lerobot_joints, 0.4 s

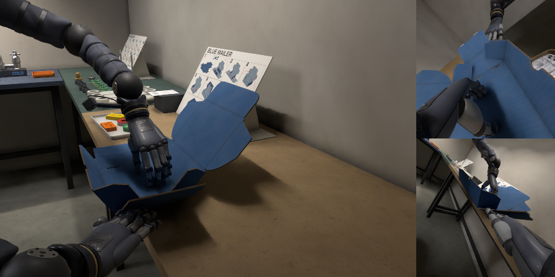R joints -26 30 33 84 103 -77 -96, 314 -432 775, 28 31 -91, 60 68 42, 27, tips 56 104 75, 27 140 101, 4 152 103, -18 145 98, -40 123 85. L joints 66 -1 -102 74 71 -36 -4, 434 -194 817, 0 -1 -100, -12 99 -1, 70, tips 14 -5 124, 21 -89 126, 4 -89 125, -12 -92 122, -27 -92 108. Torso joints 744. Base. Camera 249 -892 1170, 43 84 -34, 89 -45 1
{"right_j1.pos": -25.8, "right_j2.pos": 30.3, "right_j3.pos": 33.4, "right_j4.pos": 83.5, "right_j5.pos": 102.5, "right_j6.pos": -77.0, "right_j7.pos": -96.5, "right_grip.pos": 28, "right_thumb_x.pos": 55.6, "right_thumb_y.pos": 103.9, "right_thumb_z.pos": 74.6, "right_index_x.pos": 26.8, "right_index_y.pos": 140.1, "right_index_z.pos": 101.2, "right_middle_x.pos": 4.2, "right_middle_y.pos": 152.3, "right_middle_z.pos": 102.8, "right_ring_x.pos": -17.7, "right_ring_y.pos": 144.6, "right_ring_z.pos": 97.6, "right_little_x.pos": -39.8, "right_little_y.pos": 122.6, "right_little_z.pos": 85.2, "left_j1.pos": 66.0, "left_j2.pos": -0.8, "left_j3.pos": -101.9, "left_j4.pos": 74.1, "left_j5.pos": 71.5, "left_j6.pos": -36.0, "left_j7.pos": -3.9, "left_grip.pos": 73, "left_thumb_x.pos": 14.4, "left_thumb_y.pos": -4.6, "left_thumb_z.pos": 124.0, "left_index_x.pos": 20.5, "left_index_y.pos": -89.5, "left_index_z.pos": 125.6, "left_middle_x.pos": 3.9, "left_middle_y.pos": -89.2, "left_middle_z.pos": 124.8, "left_ring_x.pos": -12.4, "left_ring_y.pos": -91.7, "left_ring_z.pos": 121.8, "left_little_x.pos": -27.5, "left_little_y.pos": -92.4, "left_little_z.pos": 107.8, "t1.pos": 743.9, "forward.pos": 0.0, "left.pos": 0.0, "turn_left.pos": 0.0}

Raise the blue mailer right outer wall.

{"right_j1.pos": -18.6, "right_j2.pos": 36.3, "right_j3.pos": 25.7, "right_j4.pos": 83.6, "right_j5.pos": 102.8, "right_j6.pos": -84.5, "right_j7.pos": -95.2, "right_grip.pos": 30, "right_thumb_x.pos": 56.0, "right_thumb_y.pos": 103.7, "right_thumb_z.pos": 74.6, "right_index_x.pos": 26.5, "right_index_y.pos": 144.9, "right_index_z.pos": 94.4, "right_middle_x.pos": 3.9, "right_middle_y.pos": 153.6, "right_middle_z.pos": 101.8, "right_ring_x.pos": -17.8, "right_ring_y.pos": 144.7, "right_ring_z.pos": 97.4, "right_little_x.pos": -39.8, "right_little_y.pos": 122.7, "right_little_z.pos": 85.2, "left_j1.pos": 65.4, "left_j2.pos": -0.9, "left_j3.pos": -102.3, "left_j4.pos": 73.2, "left_j5.pos": 71.7, "left_j6.pos": -35.8, "left_j7.pos": -4.5, "left_grip.pos": 74, "left_thumb_x.pos": 15.0, "left_thumb_y.pos": -4.7, "left_thumb_z.pos": 124.2, "left_index_x.pos": 20.6, "left_index_y.pos": -89.2, "left_index_z.pos": 124.8, "left_middle_x.pos": 3.7, "left_middle_y.pos": -90.7, "left_middle_z.pos": 125.5, "left_ring_x.pos": -12.5, "left_ring_y.pos": -91.5, "left_ring_z.pos": 121.8, "left_little_x.pos": -27.6, "left_little_y.pos": -92.5, "left_little_z.pos": 107.8, "t1.pos": 743.4, "forward.pos": 0.0, "left.pos": 0.0, "turn_left.pos": 0.0}
